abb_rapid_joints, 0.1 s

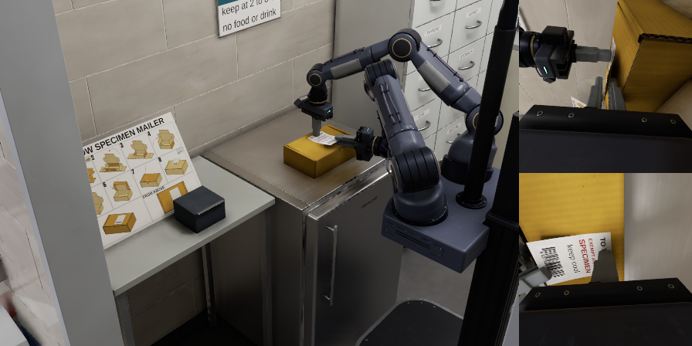R joints -25 61 -13 63 -9 64 -63, 587 -30 86, 0 0 -100, 100 -7 0, 0. L joints -42 78 5 106 60 -97 -109, 489 -34 90, 96 27 -7, -7 -2 -100, 9. Torso joints 550. Base. Camera -597 1487 1122, 59 -61 -53, -73 -69 -2
T_ROB_R: MoveAbsJ [-25.5,61.2,-12.8,62.5,-8.9,63.6,-62.8], vmax, fine, tool0;
T_ROB_R: g_MoveTo 0.0;
T_ROB_L: MoveAbsJ [-42.2,77.5,4.8,105.9,59.6,-97.5,-108.6], vmax, fine, tool0;
T_ROB_L: g_MoveTo 9.3;
Set_torso [549.9];
Set_base [0.0,0.0,0.0];

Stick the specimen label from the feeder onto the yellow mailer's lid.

T_ROB_R: MoveAbsJ [-25.2,61.7,-12.7,62.5,-8.9,63.1,-63.0], vmax, fine, tool0;
T_ROB_R: g_MoveTo 0.5;
T_ROB_L: MoveAbsJ [-42.1,74.0,8.6,110.5,63.0,-95.3,-109.0], vmax, fine, tool0;
T_ROB_L: g_MoveTo 10.7;
Set_base [0.2,0.1,0.0];
